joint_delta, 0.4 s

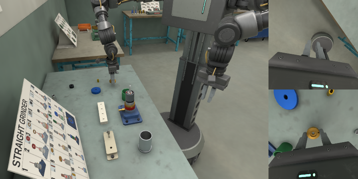R joints 81 35 -123 98 -52 -13 6, 463 -285 47, 0 1 -100, -57 -82 -1, 43. L joints 98 43 -121 122 -65 -8 -15, 422 297 182, 0 0 -100, -1 -100 0, 17. Torso joints 860. Base. Camera 1064 463 607, -61 -56 -55, -69 73 2

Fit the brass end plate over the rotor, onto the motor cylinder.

R584375502489456576341496 L500499500502500499503500 B500500500
